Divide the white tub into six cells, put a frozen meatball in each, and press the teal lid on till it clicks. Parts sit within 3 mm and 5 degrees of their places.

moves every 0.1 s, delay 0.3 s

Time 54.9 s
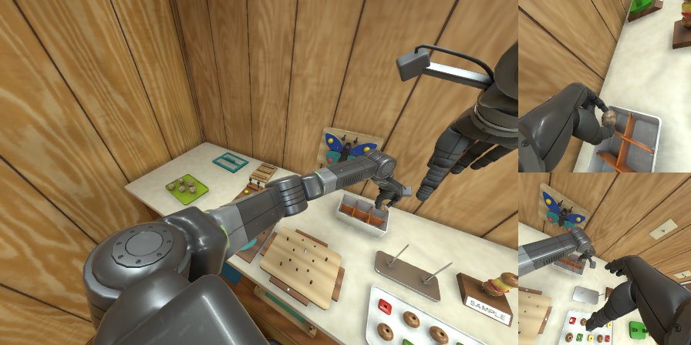C538 R576548310500600500573500568096t515488623i521606624m504606625r487607622l472604602e604516230 L616623359500600500402500483015t515474624i516433625m506455563r490457556l478458551e518581331 E547538

R499499499 L499523499t501492498i501508498
L499514499t500497499i500503499
Lt500501500i500499500
Lt500501500i500499500
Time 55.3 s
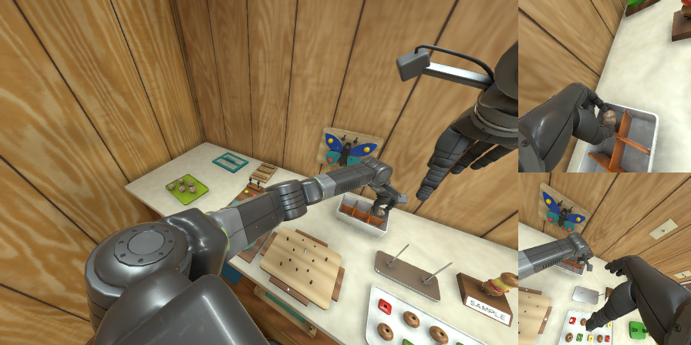C538 R576548310500600500573500568096t515488623i521606624m504606625r487607622l472604602e604516230 L615632358500600500402500483015t515474624i516433625m506455563r490457556l478458551e518585330 E547538

Lt500502500i500498500
Lt499503500i500498500
hold
Li501498500
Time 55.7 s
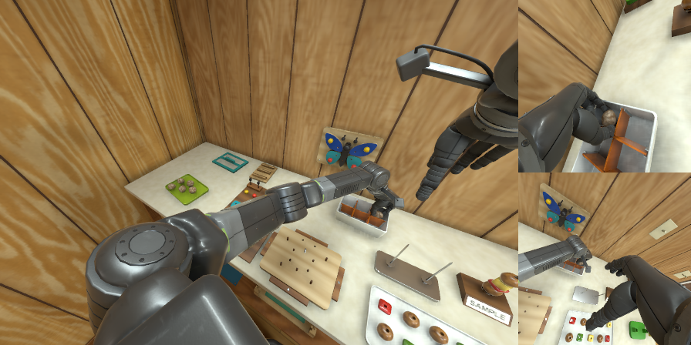C538 R576548310500600500573500568096t515488623i521606624m504606625r487607622l472604602e604516230 L616633358500600500402500483017t515475624i515431625m506455563r490457556l478458551e518585329 E547538

L499494499t499506500i501494500m500500501r500500501l500500501
L499481499t499507500i500493500m500501505r500502504l501502503
L493471501500499500500t499508500i500493500m500500506r500503505l501503504
L475472504500496500500t499503500i499498500m500500506r500502506l500501504e473501522
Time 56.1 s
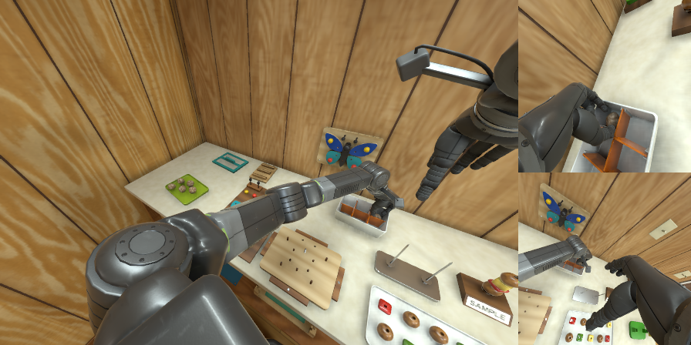C538 R576548310500600500573500568096t515488623i521606624m504606625r487607622l472604602e604516230 L615633358500600500402500482018t515476624i516430625m506455563r490457556l478458551e518585330 E547538

L457482508500494500500t500499500i499501500m500500506l500501502e455510528
L445492510500493500500m500501505l500500502
L440497512499492500500r500500502
L439500512499491500500r500500502l500500502
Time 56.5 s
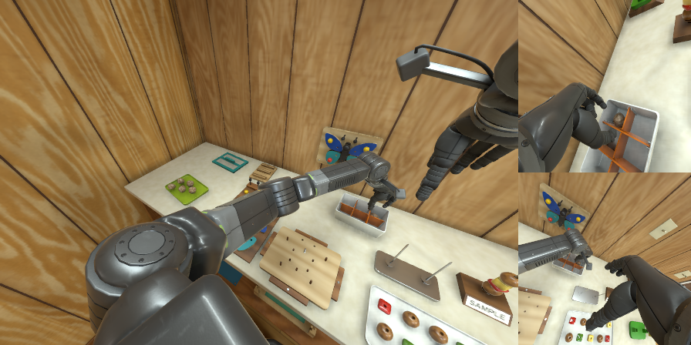C538 R576548310500600500573500568096t515488623i521606624m504606625r487607622l472604602e603516230 L607624360500600501402500478027t514482624i515424625m506456570r490460562l478460556e508586337 E547538

L440499512499491500500m500500501r500500502
L441499511500492500500r500500502l500500502
L440499511500492501500
L440500511500492501500l501500501
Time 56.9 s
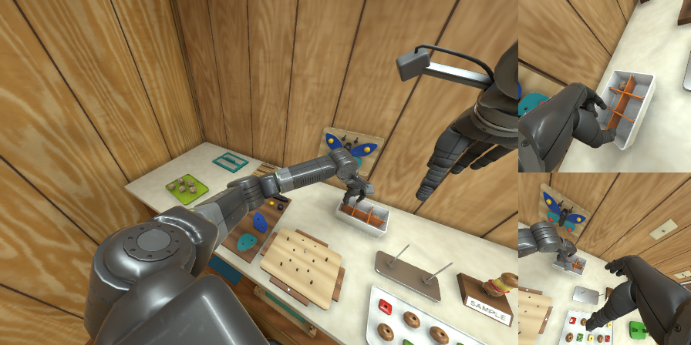C538 R576548310500600500573500568096t515488623i521606624m504606625r487607622l472604602e604516230 L584623365501600500406501467025t515481624i515425625m506457574r490460564l478461558e485592344 E547538

L441499511499492501500l501500501
L441499511499492500500
L441498512500491500500e443485499
L441499511500491501500e443480496
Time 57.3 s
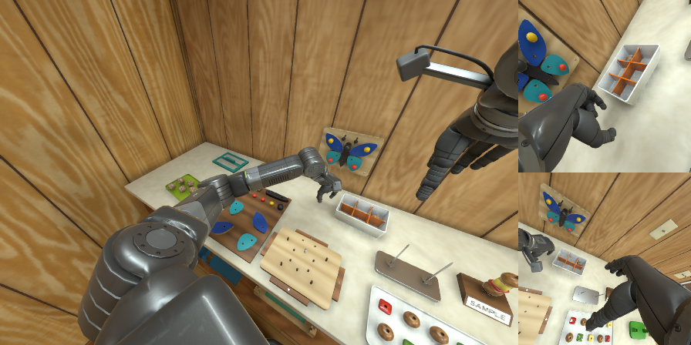C538 R576548310500600500573500568096t515488623i521606624m504606625r487607622l472604602e604516230 L560623370500600501410500457025t515481624i515425625m506457574r490460566l479461559e463592346 E547538

L441499511500492501500
L441499511499492500500
L442499511500492500500
L442498511500492500500
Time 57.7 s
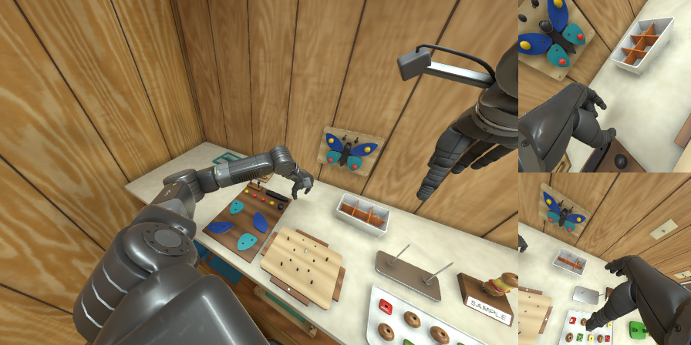C538 R577548310500600500573500568096t515488623i521606624m504606625r487607622l472604602e605516230 L536623375500600501416500446025t515481624i515425625m506457574r490460566l479461559e440585345 E547538

L441498511500492501500
L441498512500492501500
L441499512500491500500
L442499511499491500500
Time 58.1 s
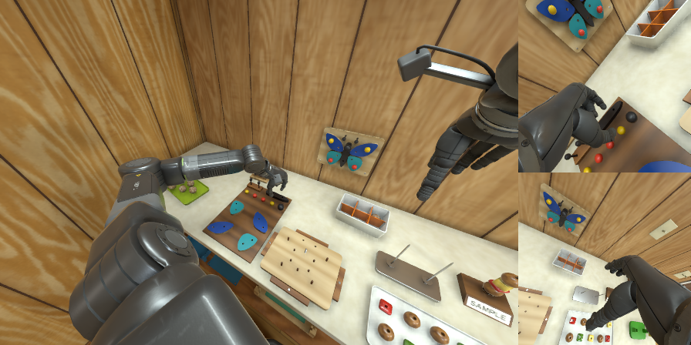C538 R577548310500600500573500568096t515488623i521606624m504606625r487607622l472604602e605516230 L513623380500600501422501437025t515481624i515425625m506457574r490460566l479461559e420567339 E547538

L441499511499491500500e488441480
L441499512500492500500e492453480
L441500512500492500500
L441501512500492501500
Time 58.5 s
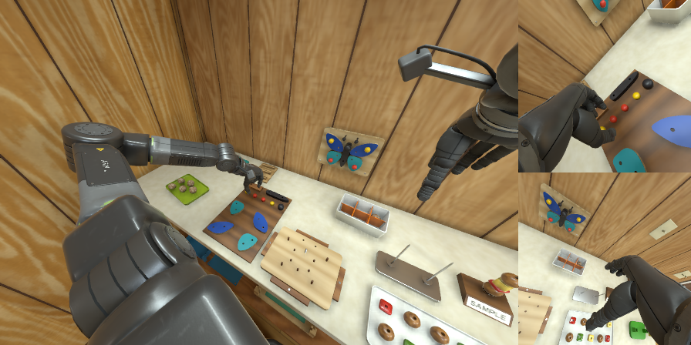C538 R577548310500600500573500568096t515488623i521606624m504606625r487607622l472604602e605516230 L489623385500600500431500428025t515481624i515425625m506457574r490460566l479461559e412541332 E547538

L442502512500491501500
L442503512500491500500
L441503512500491500500
L441503511500492500500
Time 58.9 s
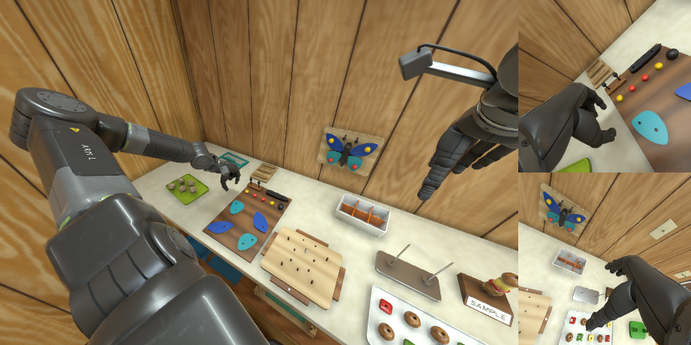C538 R577548310500600500573500568096t515488623i521606624m504606625r487607622l472604602e605516230 L466624390500600500440500420025t515481624i515425625m506457574r490460566l479461559e410527325 E547538

L441503511500492501500
L443503511500492501500
L447503510500493501500
L457502508500494501500
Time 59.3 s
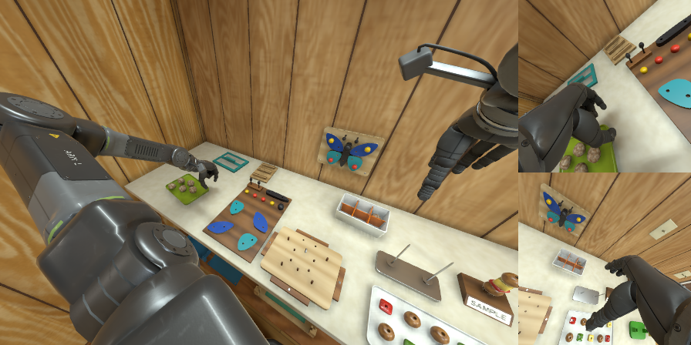C538 R577548310500600500573500568096t515488623i521606624m504606625r487607622l472604602e605516230 L442625395500600500450500414025t515481624i515425625m506457574r490460566l479461559e403532317 E547538

L470501505500495501500
L485500503
hold
hold
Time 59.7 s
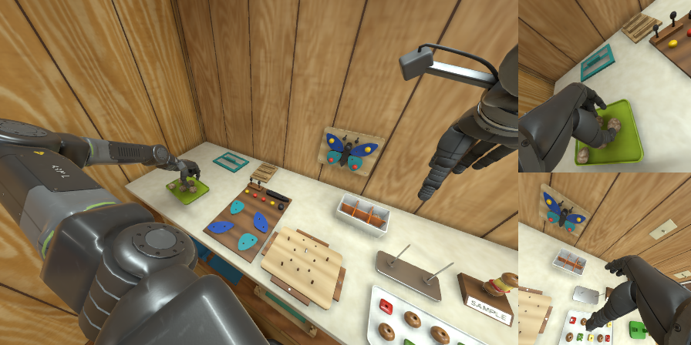C538 R577548310500600500573500568096t515488623i521606624m504606625r487607622l472604602e606516230 L424627399500600500458500409025t515481624i515425625m506457574r490460566l479461559e398537313 E547538

hold
hold
hold
L503498500
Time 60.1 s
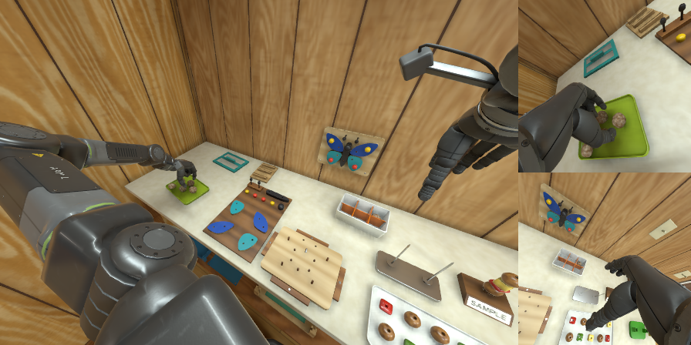C538 R577548310500600500573500568096t515488623i521606624m504606625r487607622l472604602e605516230 L422627399499600500458500409025t515481624i515425625m506457574r490460566l479461559e398538313 E547538

hold
hold
L502499499
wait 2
L501510500
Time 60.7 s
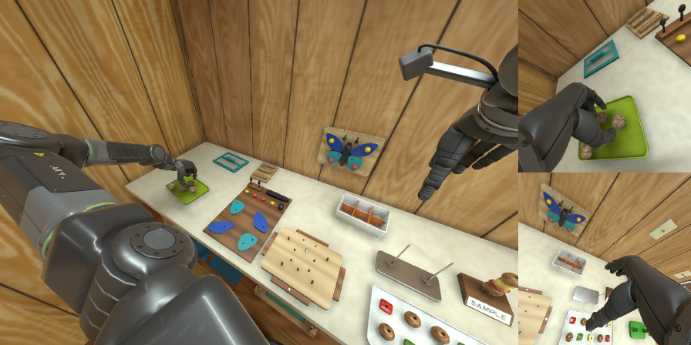C538 R577548310500600500573500568096t515488623i521606624m504606625r487607622l472604602e605516230 L423627399499600500458500409025t515481624i515425625m506457574r490460566l479461559e398537313 E547538

L501522501500501499500t500498500i500503500
L502529501t500496500i500505500
L501525501i500505500
L501515500t500496500i500505500
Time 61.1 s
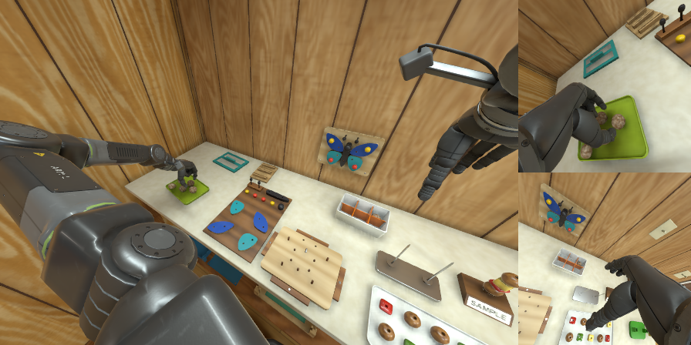C538 R577548310500600500573500568096t515488623i521606624m504606625r487607622l472604602e605516230 L423629399499600500458500409025t515481624i515425625m506457574r490460566l479461559e398540315 E547538

Lt500497500i500505500
Lt500497500i500505500
Lt501500500i500501500
Lt501496499i501505498m500500499r500500499l500500499
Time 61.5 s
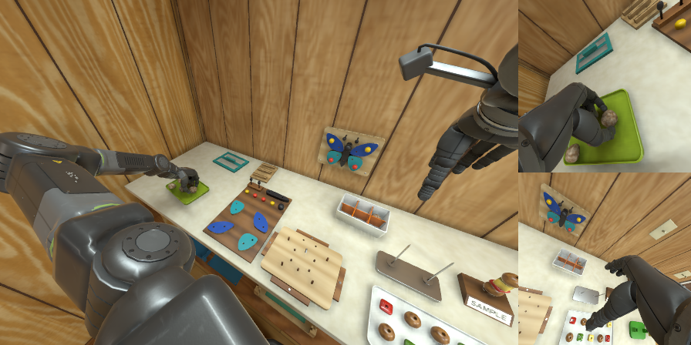C538 R577548310500600500573500568096t515488623i521606624m504606625r487607622l472604602e605516229 L423638400501600500457500410018t515477624i515431625m506457574r490460566l479461559e399545316 E547538

L501491499t501491498i501509497m500500497r500500497l500500497
L501478499t500489498i501511497
L506464498i501509498m500500497r500500497
L515456495500502500500t500489498i501510498m500500497r500500497l501499498
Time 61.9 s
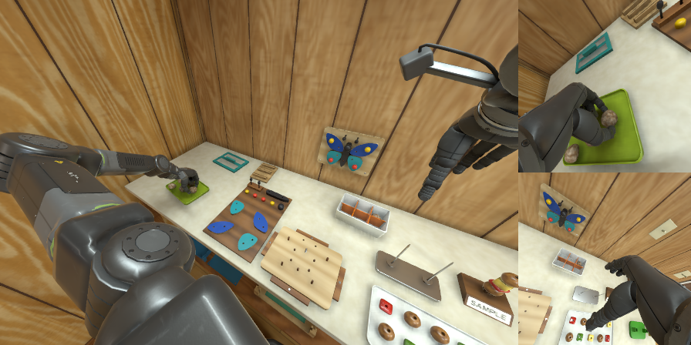C538 R577548310500600500573500568096t515488623i521606624m504606625r487607622l472604602e605516230 L423638400500600500457500410017t515476624i515433625m506456574r490460565l479461559e399544316 E547538

L530463491500504500500t501489498m500500497l501499498
L545480487500506500500m500500497r500500497l501499498e509477504
L557494484500508500500m500500497r500500497l500500498
L560499484500509500500
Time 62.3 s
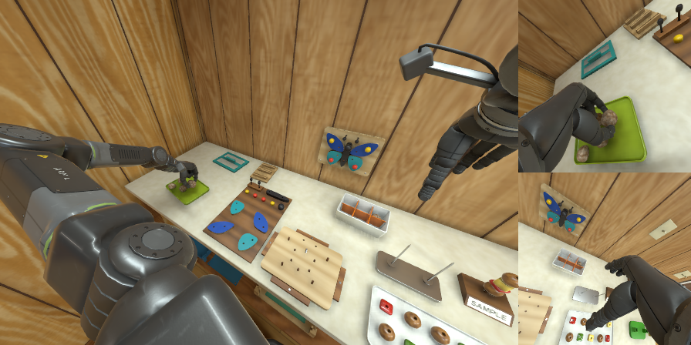C538 R577548310500600500573500568096t515488623i521606624m504606625r487607622l472604602e606516230 L427624399500600500456500410015t515475624i515434625m507456570r491460561l479460556e399535312 E547538

L559499484500509500500m500500497r499499497l500500498
L559499484500509500500
L559499483500508499500
L560500481499508499500m500499498r500499499l500499499
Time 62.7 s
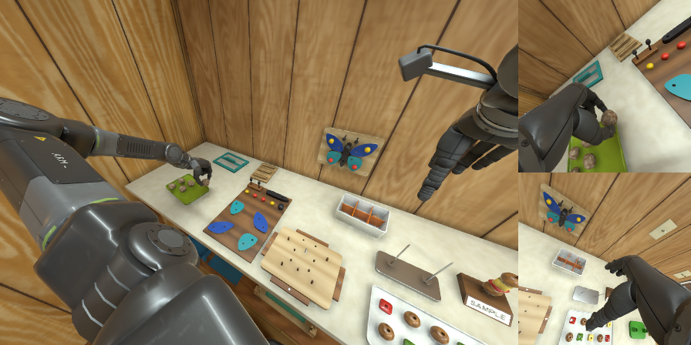C538 R577548310500600500573500568096t515488623i521606624m504606625r487607622l472604602e605516230 L448622393500600500446500416015t515475624i515434625m507456566r491460559l479460553e405527318 E547538

L561500481499509499500
L560500482500509499500
L558500483501508499500r500498499
L558499483501508500500
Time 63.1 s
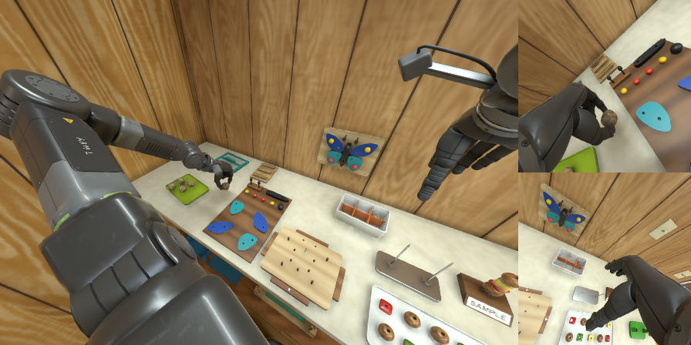C538 R577548310500600500573500568096t515488623i521606624m504606625r487607622l472604602e605516230 L471622386500600499437499423015t515475624i515434625m507456564r490459557l478459552e413525326 E547538

L558499483500509500500
L559500483500509500500
L559500483500508499500
L558499483500508499500
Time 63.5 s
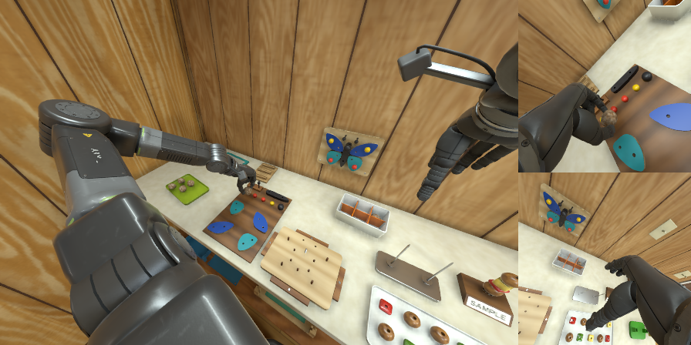C538 R577548310500600500573500568096t515488623i521606624m504606625r487607622l472604602e605516230 L495622380500600500428500431016t515475624i515434625m507455563r490457556l478459551e413543334 E547538

L557499483500509500500
L559500482500509500500
L560500482501509500500
L560499481501509500500
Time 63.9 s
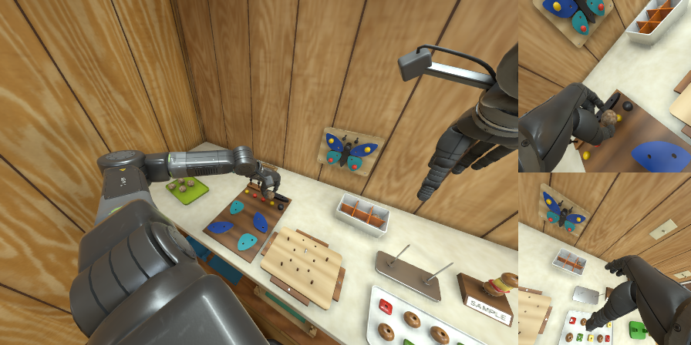C538 R577548310500600500573500568096t515488623i521606624m504606625r487607622l472604602e605516230 L518622373501600500420501440016t515475624i515433625m507455563r490457556l478459551e424577339 E547538

L558499482500508500500
L558499482500508500500
L558499482500508500500
L557499482501509500500
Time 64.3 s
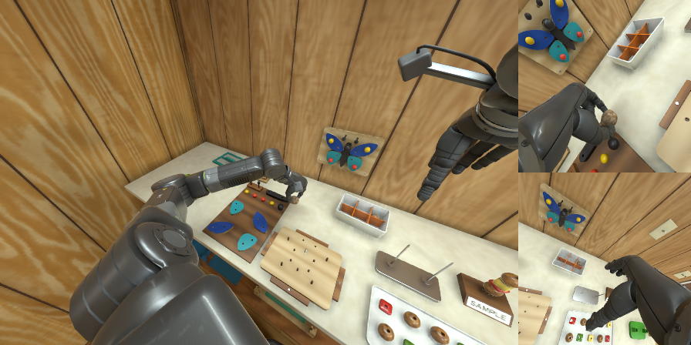C538 R577548310500600500573500568096t515488623i521606624m504606625r487607622l472604602e605516230 L541622367500600500413500450016t515475624i515433625m507455563r490457556l478459551e447593343 E547538

L558499482501509499500
L558499482501509499500
L557499482500508499500
L557499482500508500500
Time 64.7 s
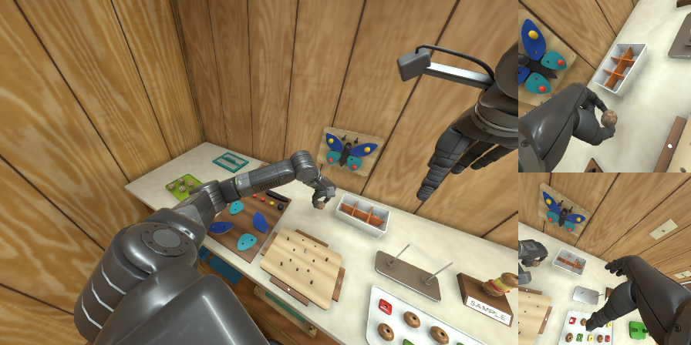C538 R577548310500600500573500568096t515488623i521606624m504606625r487607622l472604602e604516230 L564623360500600500408500461016t515475624i515433625m507455563r490457556l478459551e470597343 E547538

L557499483500508500500
L558498483501509499500
L551499484501508499500
L541498487501506499500
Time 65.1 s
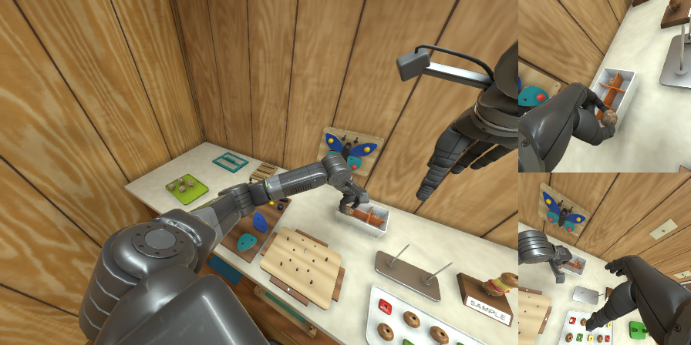C538 R576548310500600500573500568096t515488623i521606624m504606625r487607622l472604602e604516230 L587623354500600499404500472016t515475624i515433625m507455563r490457556l478459551e492596340 E547538

L526499491500504499500
L512499496
hold
hold
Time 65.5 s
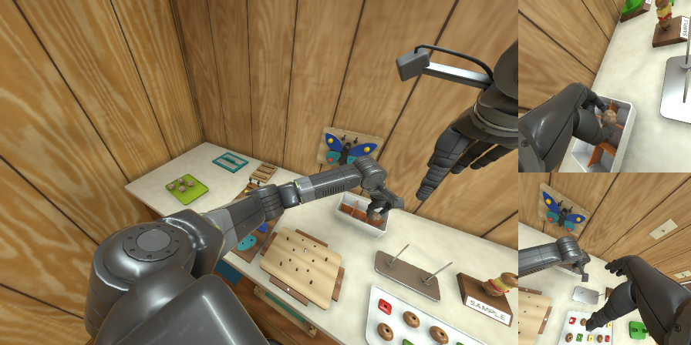C538 R576548310500600500573500568096t515488623i521606624m504606625r487607622l472604602e604516230 L606623348500600500402500482016t515475624i515433625m507455563r490457556l478459551e508591334 E547538

hold
hold
hold
L498499499
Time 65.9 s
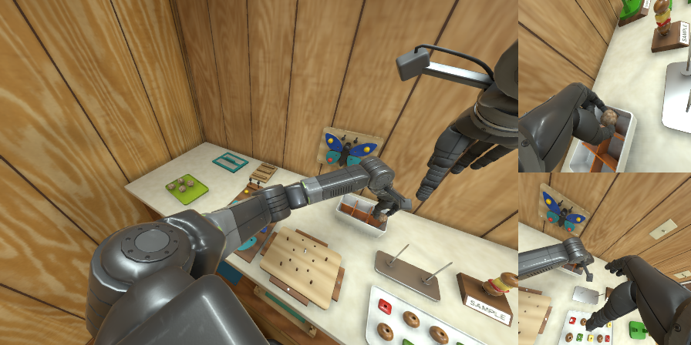C538 R576548310500600500573500568096t515488623i521606624m504606625r487607622l472604602e604516230 L608623348501600500401501483016t515475624i515433625m507455563r490457556l478459551e509591334 E547538

hold
L498499499
hold
hold
L498509499500501501500
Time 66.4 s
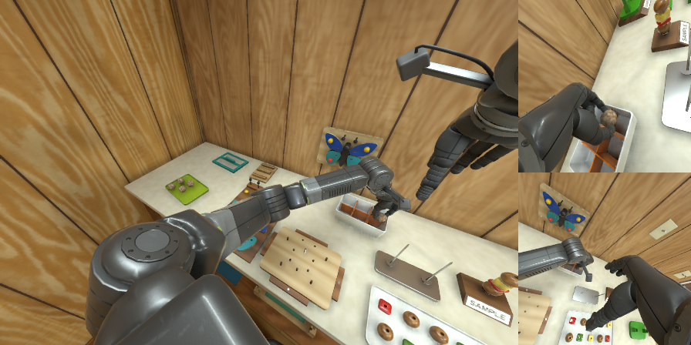C538 R576548310500600500573500568096t515488623i521606624m504606625r487607622l472604602e604516230 L608623348501600500401501483016t515475624i515433625m507455563r490457556l478459551e508592334 E547538

L497519499501502501500
L498526499501502501500
L499522499t500492498i502508498
L499514499t500497500i501503500
L499504499500500500500t500501500i500499500
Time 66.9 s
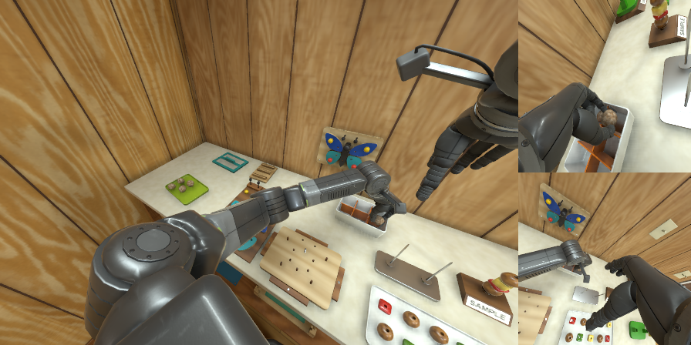C538 R576548310500600500573500568096t515488623i521606624m504606625r487607622l472604602e604516230 L607629348500600500401500485016t515475624i515433625m507455563r490457556l478459551e507594333 E547538

Lt500502500
Lt500503500i500499500
Li500499500
Lt499502500
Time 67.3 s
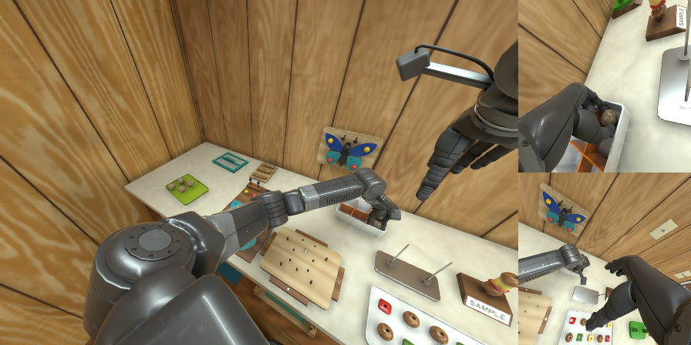C538 R576548310500600500573500568096t515488623i521606624m504606625r487607622l472604602e604516230 L607633348499600500401499485017t515476624i515432626m507455563r490457556l478459551e507595332 E547538

L500498499i500498500
L500494499t499505500i500495500
L500482499t499506500i500493500m500501505r500502504l500501502
L494473501500498500500t499507500i500493499m500502507r500501504l501502506
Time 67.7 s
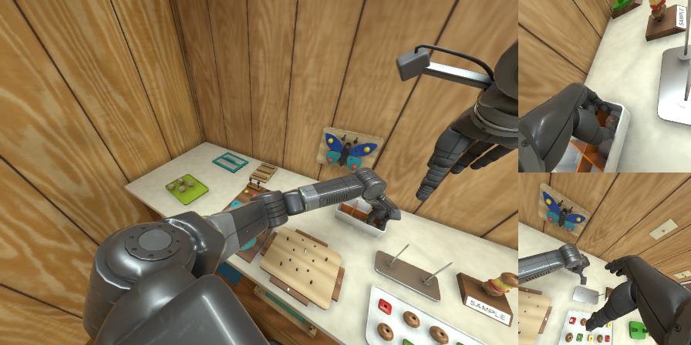C538 R576548310500600500573500568096t515488623i521606624m504606625r487607622l472604602e604516230 L607633348500600500401500485018t516477624i515431625m507455563r490457556l478459551e507595332 E547538

L478473506500494500500t500502500i500497500m500502508r500502507e482495515
L461481512500490500500t500499500i500501500m500500506l500501502
L450490516500487500500m500499504r500500503l500500502
L445496517500486500500r500500502l500500502
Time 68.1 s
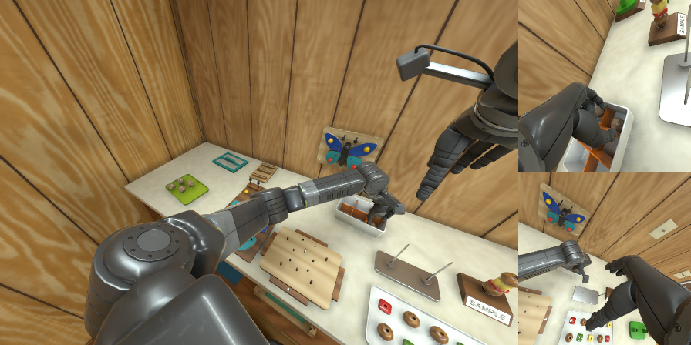C538 R576548310500600500573500568096t515488623i521606624m504606625r487607622l472604602e604516230 L604625349500600500402500482027t515483624i515424625m507457569r490459560l479460556e504593335 E547538

L444499517499485500500m499500502r500500502
L445500517499485500500l500500502
L445500518500485501500r500500502
L445499518500485501500
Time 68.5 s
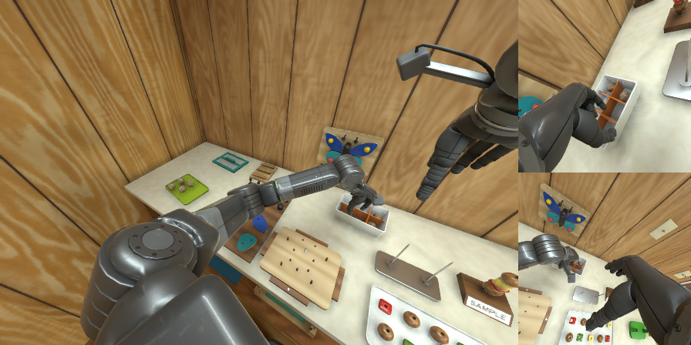C538 R576548310500600500573500568096t515488623i521606624m504606625r487607622l472604602e604516230 L583623355500600500407500463025t515481624i515426625m507457574r490459564l479461558e486597341 E547538

L445498517500485501500
L444499517500485500500
L445499517500485500500e450490501
L445499517500485501500
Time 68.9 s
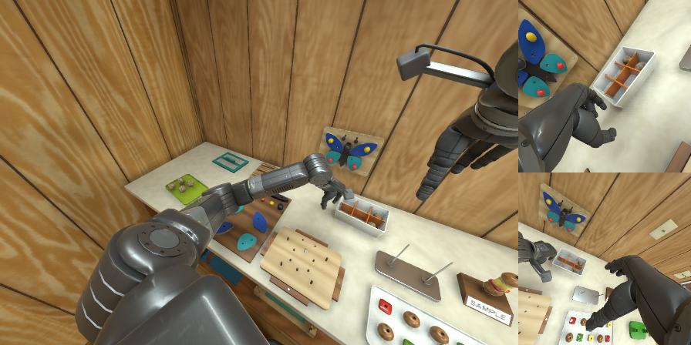C538 R576548310500600500573500568096t515488623i521606624m504606625r487607622l472604602e604516230 L561623363500600500417500445024t515481624i515426625m506457574r490459566l478461560e466598343 E547538

L445499517500485501500
L445499517500485501500
L445499517500485500500
L445498517500485500500
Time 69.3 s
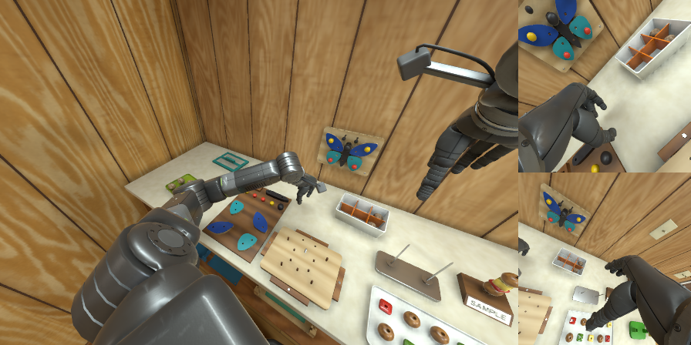C538 R577548310500600500573500568096t515488623i521606624m504606625r487607622l472604602e604516230 L539623370500600500430500428024t515481624i515426625m506457574r490459566l478461560e446593343 E547538

L445499517500485500500
L445499517500485501500
L444499517500485501500
L445498517500485500500
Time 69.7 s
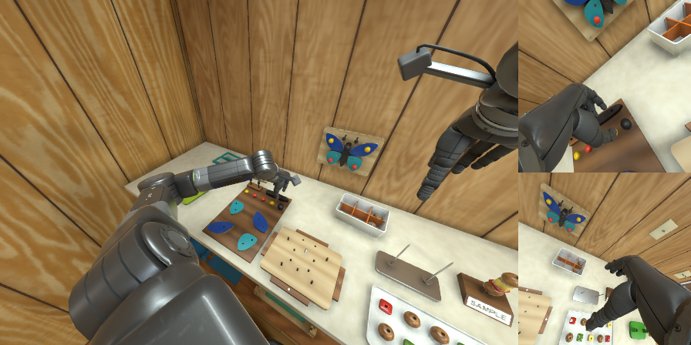C538 R577548310500600500573500568096t515488623i521606624m504606625r487607622l472604602e605516230 L517623378500600500447500415024t515481624i515426625m506457574r490459566l478461560e427582339 E547538

L446498518500485500500e483407493
L447498518500485500500
L445498518500485500500
L444498517500485501500
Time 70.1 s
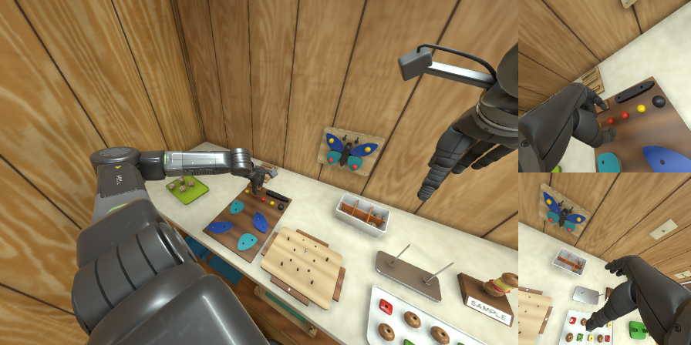C538 R577548310500600500573500568096t515488623i521606624m504606625r487607622l472604602e605516230 L495623385500600500465500406024t515481624i515426625m506457574r490459566l478461560e415553336 E547538

L443499518500484501500
L445501518500484500500
L444502518500485500500
L444502517500485500500
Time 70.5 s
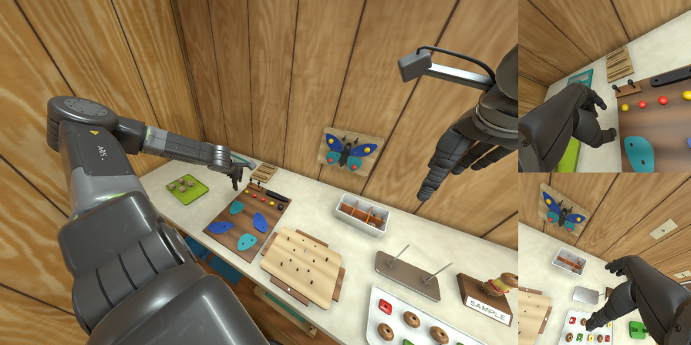C538 R577548310500600500573500568096t515488623i521606624m504606625r487607622l472604602e605517230 L473623393500600500486500401024t515481624i515426625m506457574r490459566l478461560e414531331 E547538

L446502517500485501500
L446502517500485501500
L446502517500485501500
L446502517500485501500
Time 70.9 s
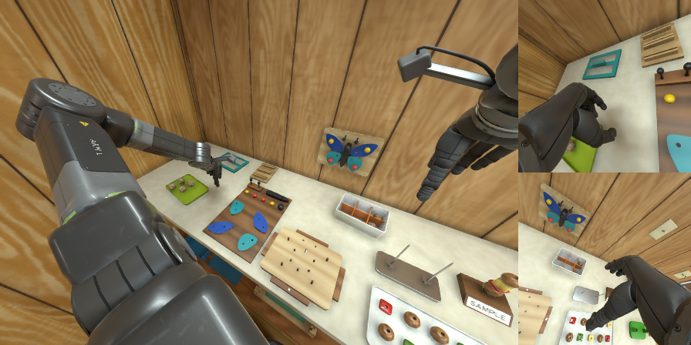C538 R577548310500600500573500568096t515488623i521606624m504606625r487607622l472604602e605516230 L450625400500600499508499400024t515481624i515426625m506457574r490459566l478461560e414526328 E547538

L446502518500485501500
L450502516500486500500
L460502513501489500500
L473501508501492500500e503505505
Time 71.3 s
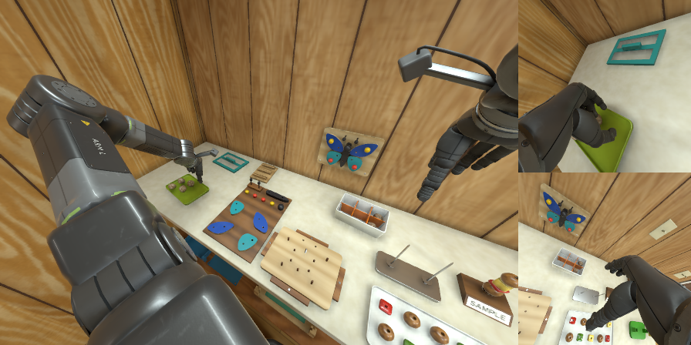C538 R577548310500600500573500568096t515488623i521606624m504606625r487607622l472604602e605516230 L428626407500600499528499404024t515481624i515426625m506457574r490459566l478461560e414526328 E547538

L487500504e503503504
L496498501
L501498499500500501500
hold
